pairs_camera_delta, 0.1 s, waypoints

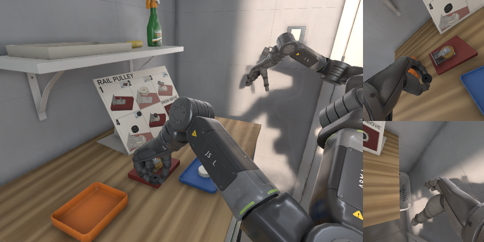R 365 -168 1005, 0 92 39, -52 -33 79, 96, tips 15 -12 123, 21 106 124, 4 106 125, -13 107 122, -28 104 102. L -70 147 546, -1 92 39, 91 16 -38, 23, tips 15 -28 124, 24 -67 125, 6 -65 125, -10 -43 56, -22 -42 51. Base. Camera 419, 0 -92 -39

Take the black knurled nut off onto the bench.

R: position x=+0 y=+0 z=+0 | L: position x=+0 y=+34 z=+11 rotation rx=+0.0 ry=+2.1 rz=+0.9 grip=-15 thumb thumb_x=+1 thumb_y=-12 thumb_z=-3 index index_x=-1 index_y=+9 index_z=-2 middle middle_x=+0 middle_y=+4 middle_z=-1 ring ring_x=+0 ring_y=+0 ring_z=+0 little little_x=+1 little_y=+1 little_z=+1 | base forward=+0 left=+0 turn_left=+0.0
